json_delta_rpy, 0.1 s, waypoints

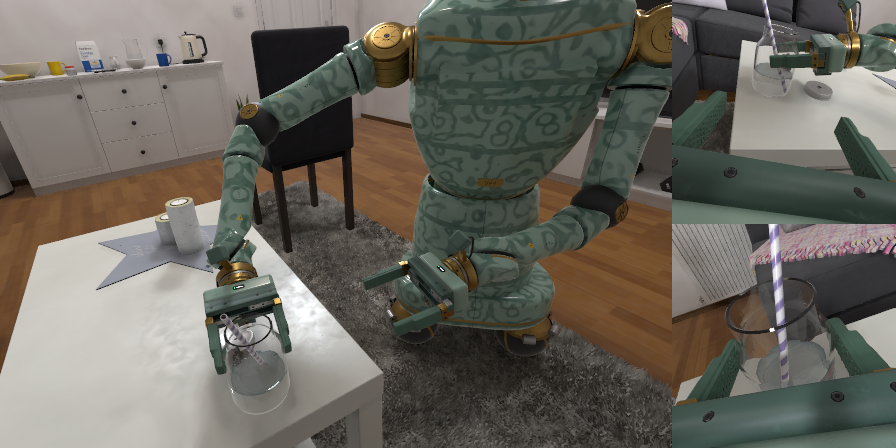R 711 -388 542, 81 52 -26, 54 -84 -1, 86. L 584 -212 550, 51 -85 -14, -86 -51 0, 110. Camera 1059 -164 944, -86 -22 -46, -21 97 -6

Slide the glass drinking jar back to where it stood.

{"right": {"position": {"x": 0.1, "y": -0.7, "z": -0.8}, "rotation": {"roll": -0.2, "pitch": -0.2, "yaw": 0.1}, "grip": 0.68}, "left": {"position": {"x": 0.3, "y": 0.0, "z": -0.3}, "rotation": {"roll": 0.0, "pitch": 0.0, "yaw": -0.1}}}
